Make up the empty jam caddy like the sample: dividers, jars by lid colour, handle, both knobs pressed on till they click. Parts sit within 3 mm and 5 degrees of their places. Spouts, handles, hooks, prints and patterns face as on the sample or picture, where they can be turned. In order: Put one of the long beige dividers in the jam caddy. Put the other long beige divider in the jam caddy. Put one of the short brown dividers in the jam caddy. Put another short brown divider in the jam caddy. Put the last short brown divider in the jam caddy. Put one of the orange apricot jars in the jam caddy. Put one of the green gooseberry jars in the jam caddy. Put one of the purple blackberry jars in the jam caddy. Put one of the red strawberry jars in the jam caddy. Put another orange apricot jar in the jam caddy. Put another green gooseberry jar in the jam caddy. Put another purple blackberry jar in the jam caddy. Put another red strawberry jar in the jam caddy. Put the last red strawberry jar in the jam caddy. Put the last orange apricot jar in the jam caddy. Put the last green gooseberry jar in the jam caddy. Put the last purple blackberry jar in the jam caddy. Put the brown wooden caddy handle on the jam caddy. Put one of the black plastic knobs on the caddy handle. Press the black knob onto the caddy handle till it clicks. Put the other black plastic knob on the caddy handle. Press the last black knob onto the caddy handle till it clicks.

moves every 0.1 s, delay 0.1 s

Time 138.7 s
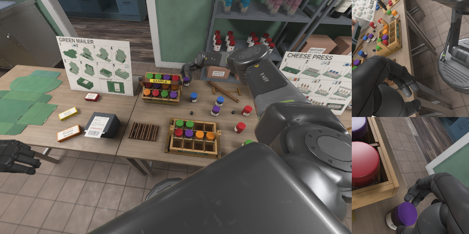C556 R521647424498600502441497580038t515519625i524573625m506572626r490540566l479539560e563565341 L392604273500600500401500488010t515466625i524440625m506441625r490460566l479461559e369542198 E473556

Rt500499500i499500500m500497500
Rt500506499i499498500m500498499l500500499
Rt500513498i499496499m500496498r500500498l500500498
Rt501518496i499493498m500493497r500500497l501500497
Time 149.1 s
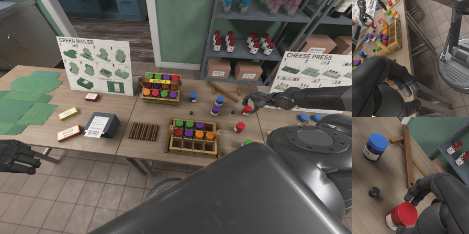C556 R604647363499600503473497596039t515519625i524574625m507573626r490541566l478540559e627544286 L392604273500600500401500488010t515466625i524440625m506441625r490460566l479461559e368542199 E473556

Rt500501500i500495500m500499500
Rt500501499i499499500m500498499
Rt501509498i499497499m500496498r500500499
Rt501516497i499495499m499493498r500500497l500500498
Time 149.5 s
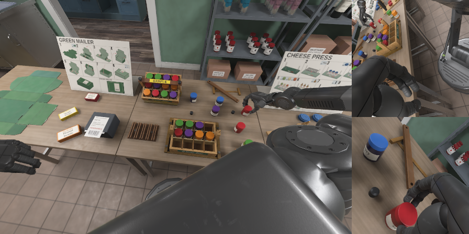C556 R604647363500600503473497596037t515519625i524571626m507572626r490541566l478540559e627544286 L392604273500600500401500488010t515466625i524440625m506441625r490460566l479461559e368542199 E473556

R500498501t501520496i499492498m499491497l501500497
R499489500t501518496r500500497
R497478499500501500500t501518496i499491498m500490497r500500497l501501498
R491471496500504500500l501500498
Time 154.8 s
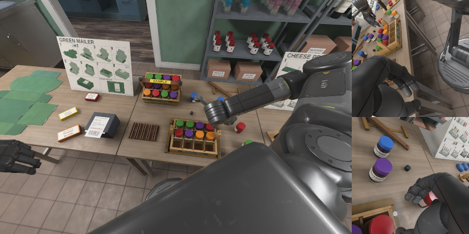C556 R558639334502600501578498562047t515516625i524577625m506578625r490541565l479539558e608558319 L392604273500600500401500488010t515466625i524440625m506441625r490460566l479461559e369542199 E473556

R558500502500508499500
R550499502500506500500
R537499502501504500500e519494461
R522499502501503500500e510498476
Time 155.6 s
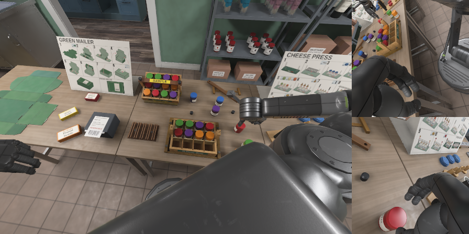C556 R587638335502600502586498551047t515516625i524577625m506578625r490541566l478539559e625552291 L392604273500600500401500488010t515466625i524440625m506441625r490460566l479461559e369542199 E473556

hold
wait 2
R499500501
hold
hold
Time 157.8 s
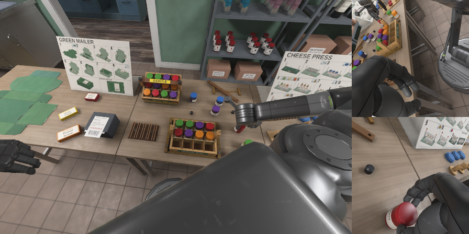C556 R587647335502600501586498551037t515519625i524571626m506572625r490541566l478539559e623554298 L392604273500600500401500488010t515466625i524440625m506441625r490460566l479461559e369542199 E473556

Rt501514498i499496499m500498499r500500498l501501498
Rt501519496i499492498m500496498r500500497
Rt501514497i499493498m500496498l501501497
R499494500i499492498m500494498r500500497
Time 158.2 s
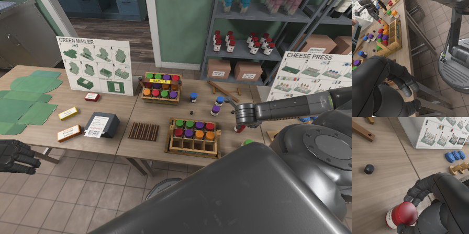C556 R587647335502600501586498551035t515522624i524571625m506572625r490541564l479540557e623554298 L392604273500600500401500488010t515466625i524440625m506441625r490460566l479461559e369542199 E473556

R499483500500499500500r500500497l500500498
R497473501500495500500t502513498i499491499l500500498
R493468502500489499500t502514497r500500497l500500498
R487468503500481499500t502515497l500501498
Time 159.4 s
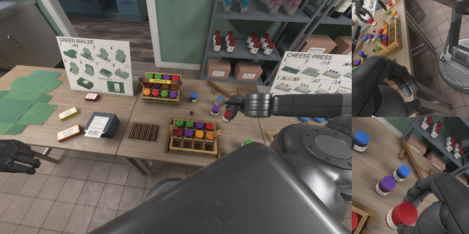C556 R562627340501600502506498600034t515522624i524571626m506571625r490542556l478542551e627549285 L392604273500600500401500488010t515466625i524440625m506441625r490460566l479461559e369542199 E473556

R465499502500467501500
R466500497500467501500
R467499493500467500500
R467499489500466500500
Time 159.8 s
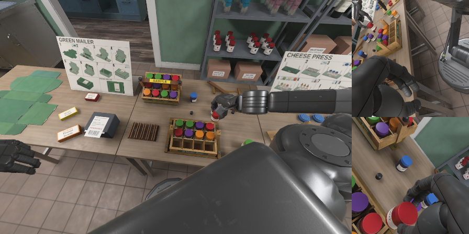C556 R550627340500600502466498594034t515522624i524571626m506571625r490542556l478542551e627549288 L392604273500600500401500488010t515466625i524440625m506441625r490460566l479461559e369542199 E473556

R468499486500466501500
R470499482500466501500
R472499480500467500500
R474499477500466500500
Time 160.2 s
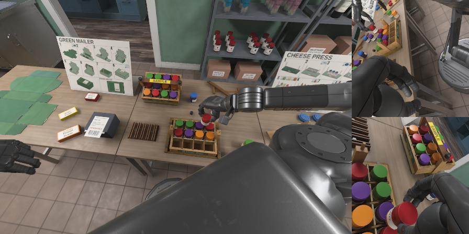C556 R537627333499600502426498567034t515522624i524571626m506571625r490542556l478542551e625549293 L392604273500600500401500488010t515466625i524440625m506441625r490460566l479461559e369542199 E473556

R476499475500466500500
R478499475500466500500
R477500474500466500500
R477500473500466500500
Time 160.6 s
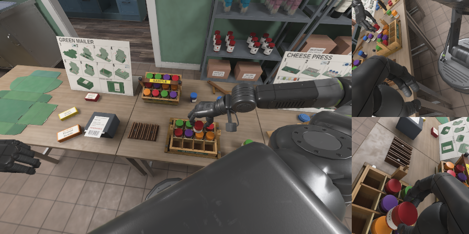C556 R527627324498600501403498526034t515522624i524571626m506571625r490542556l478542551e622551298 L392604273500600500401500488010t515466625i524440625m506441625r490460566l479461559e369542199 E473556

R477500472500467500500
R480502476499473500500e484510525
R485507482499481500500e484507522
R491508489500489500500i498489497r499501500
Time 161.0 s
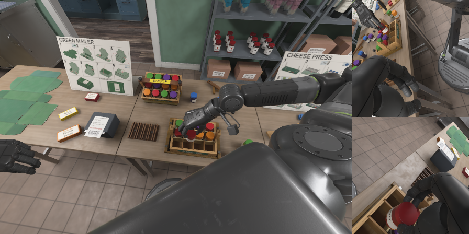C556 R518628313498600500401498485034t515522624i524571626m506571625r490542556l478542551e617556308 L392604273500600500401500488010t515466625i524440625m506441625r490460566l479461559e369543199 E473556

R497505495500495500500
R500501498
hold
hold
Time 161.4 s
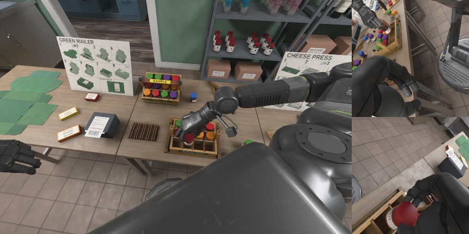C556 R517630311498600500403498478034t515522624i524570625m506571625r490543556l478542551e613558312 L392604273500600500401500488010t515466625i524440625m506441625r490460566l479461559e369542199 E473556

R500509501500503501500
R500520501500505501500
R500529500499504500500
R500531501
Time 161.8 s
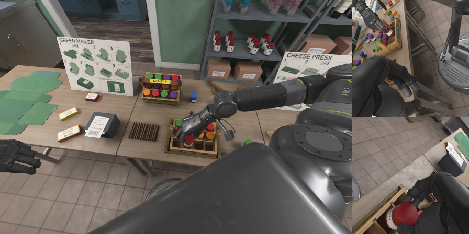C556 R517635311497600500402497482034t515522624i524570625m506571625r490543556l478542551e613559312 L392604273500600500401500488010t515466625i524440625m506441625r490460566l479461559e369542199 E473556

R500526500
R500518500
R500509500
hold
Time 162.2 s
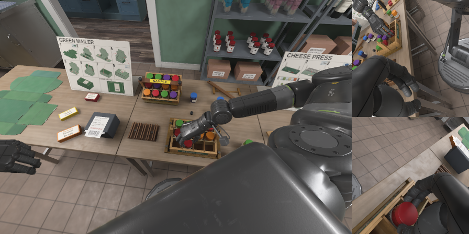C556 R516646311498600499402497482034t515522624i524570625m506571625r490543556l478542551e610563315 L392604273500600500401500488010t515466625i524440625m506441625r490460566l479461559e369542199 E473556

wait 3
R501499500
hold
R501499500
hold
hold
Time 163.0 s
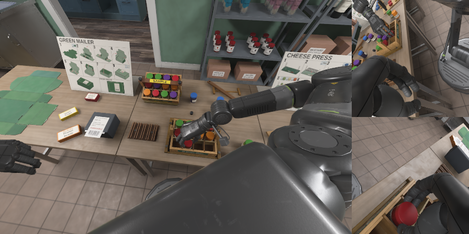C556 R517646311498600499402497482034t515522624i524570625m506571625r490543556l478542551e610563315 L392604273500600500401500488010t515466625i524440625m506441625r490460566l479461559e369542199 E473556

hold
R500500500t501509498i499495499m500496499
Rt500499500i500499500m500499500
Ri500501500m500501500
Rt500499500i500502500m500502500
Rt500499500i500503500m500503500
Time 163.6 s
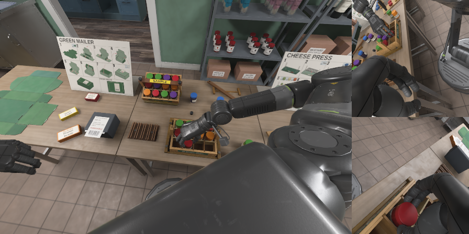C556 R517646311498600499402497482038t514519624i524572626m506573625r490543556l478542551e610563315 L392604273500600500401500488010t515466625i524440625m506441625r490460566l479461559e369542199 E473556

Rt500498500i500503500m500503500
Rt501496500i500505500m500505500r500498503l501498502
Rt501497500m500503500r500499503l501498503
Rr500498507l500498506
Rl500499505
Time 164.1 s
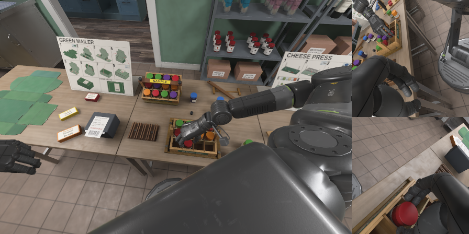C556 R517646311498600499402497482046t515516624i524577626m506577625r490542559l479540554e610563315 L392604273500600500401500488010t515466625i524440625m506441625r490460566l479461559e369542199 E473556

R501493500r500500504
R501481500r500500502
R510469498r500500502l501500502
R524463495
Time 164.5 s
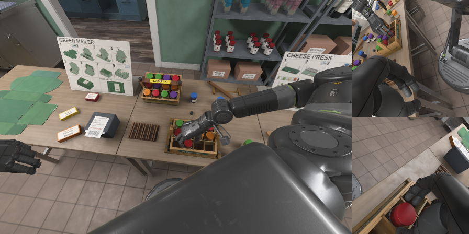C556 R517641311497600499402497482047t515516624i524578626m506577625r490541564l478539558e613560312 L392604273500600500401500488010t515466625i524440625m506441625r490460566l479461559e369542199 E473556

R539466492500501500500
R550477489500504500500r500499501
R556487487500510500500e532468427
R558495487500518500500
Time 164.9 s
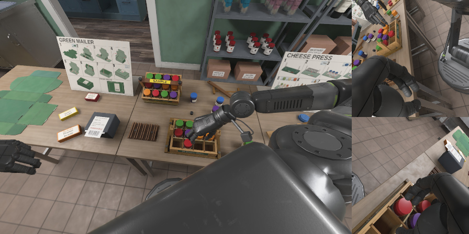C556 R534629307497600500401497486047t515516624i524578626m506577625r490540566l479539559e627547288 L392604273500600500401500488010t515466625i524440625m506441625r490460566l479461559e369542199 E473556

R558498488500525500500
R559501488499529500500
R556506488499529500500e497478422
R553514490500529499500e493491431
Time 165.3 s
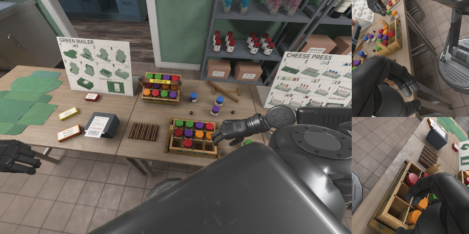C556 R555629303497600501401497517047t515516624i524578626m506577625r490540566l479539560e630537263 L392604273500600500401500488010t515466625i524440625m506441625r490460566l479461559e368543199 E473556

R543520492500525499500e493501452
R526523496500518499500
R511519499500510500500
hold
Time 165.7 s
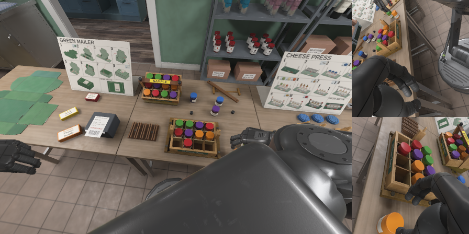C556 R572636299497600502413497549047t515516624i524578626m506577625r490540566l479539560e627536244 L392604273500600501401500488010t515466625i524440625m506441625r490460566l479461559e368542200 E473556

hold
R500499500499500499500
hold
hold
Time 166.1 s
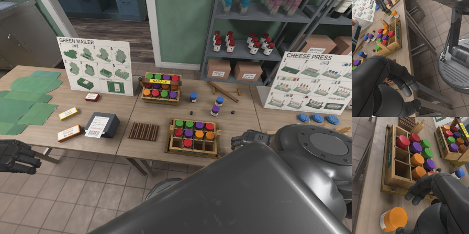C556 R573639299498600502415497553047t515516624i524578626m506577625r490540566l479539560e628537243 L392604273500600500401500488010t515466625i524440625m506441625r490460566l479461559e368542199 E473556

R499509502
R499518503500499500500
R499521503
R499518502
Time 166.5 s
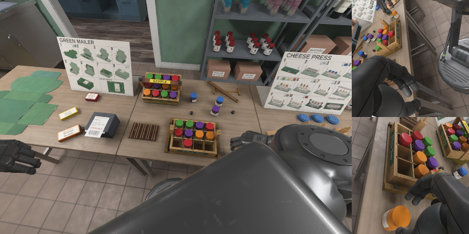C556 R573642299498600501415497552047t515516624i524578626m506577625r490540566l479539560e629539247 L392604273500600500401500488010t515466625i524440625m506441625r490460566l479461559e369542199 E473556

R499510501
R500503500
hold
hold
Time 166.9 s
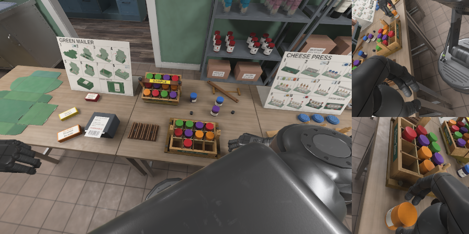C556 R573647299498600501415497552047t515516624i524578626m506577625r490540566l479539560e629542250 L392604273500600500401500488010t515466625i524440625m506441625r490460566l479461559e368542199 E473556

hold
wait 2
R499500502
hold
hold
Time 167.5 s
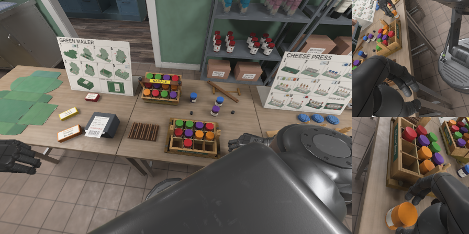C556 R573647299498600501415497552047t515516624i524578626m506577625r490540566l479539560e630542250 L392604273500600500401500488010t515466625i524440625m506441625r490460566l479461559e368542199 E473556

R499499501
hold
hold
Rt500505500i500495500m500495500
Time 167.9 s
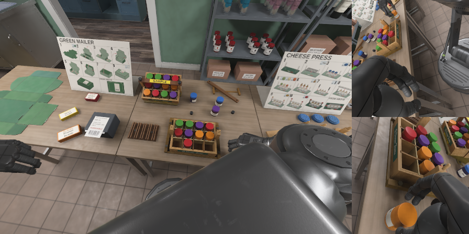C556 R572647299498600501415497552047t515516624i524578626m506577625r490540566l479539560e630542251 L392604273500600500401500488010t515466625i524440625m506441625r490460566l479461559e368542199 E473556

hold
Rt500505500i500495500m500495500
Rt500499500i500494500m500495500
Ri500494500m500495500
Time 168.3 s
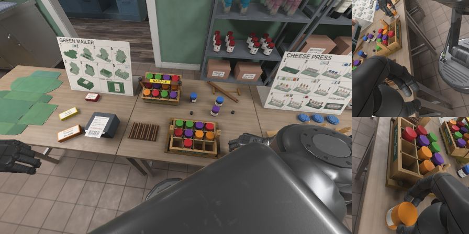C556 R572647299498600501415497552038t515520625i524573626m506572625r490540566l479539560e630542251 L392604273500600500401500488010t515466625i524440625m506441625r490460566l479461559e368542199 E473556

Rt500503500i500498500m500499500
Rt501512498i499498499m500499499r500500498l500500499
Rt501520496i499496498m500497498r500500497l500500497
R499494501t501519496i499493498m500494498l501500497
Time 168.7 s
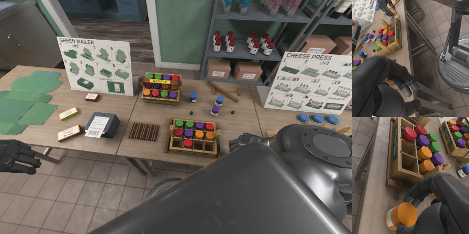C556 R572647299498600501415497552036t515520624i524571626m506571625r490540565l479539559e630542251 L392604273500600500401500488010t515466625i524440625m506441625r490460566l479461559e368542199 E473556

R499482501i499490498m500491497r500500497
R492470502500496500500r500500497l501501497
R478463504500490500500
R463466508500483500500t501517496m500492498r500500497
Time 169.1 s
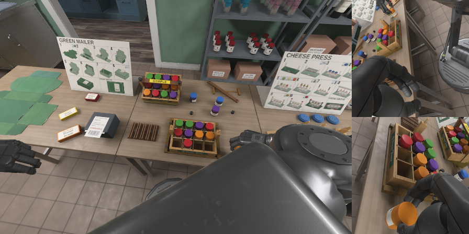C556 R569637300498600502412497547034t515522624i524571625m506571625r490540561l479540555e628535250 L392604273500600500401500488010t515466625i524440625m506441625r490460566l479461559e368542200 E473556

R452476510500476500500r500501497l500500498
R447487512500471500500
R444493512500469500500r500501497l500500498
R443496512500468500500
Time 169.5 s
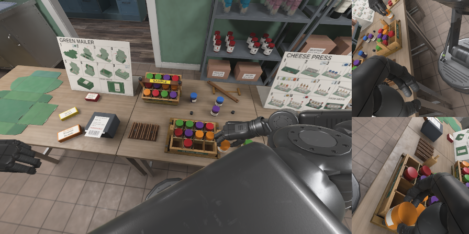C556 R551630304498600501401498515034t515522624i524571625m506571625r490541558l479540553e629535267 L392604273500600500401500488010t515466625i524440625m506441625r490460566l479461559e369542199 E473556

R443498512500468500500
R443499512500469501500r500501499l500501499
R443499511500469501500
R443499511500469500500
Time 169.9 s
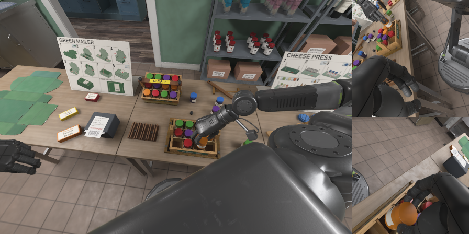C556 R528630308498600499404497471034t515522624i524571625m506571625r490541557l478541552e622551298 L392604273500600500401500488010t515466625i524440625m506441625r490460566l479461559e368542199 E473556

R445499511500470500500r499502499l500501499
R452498509500475501500e447520549
R464498506500482501500
R478498503501490500500
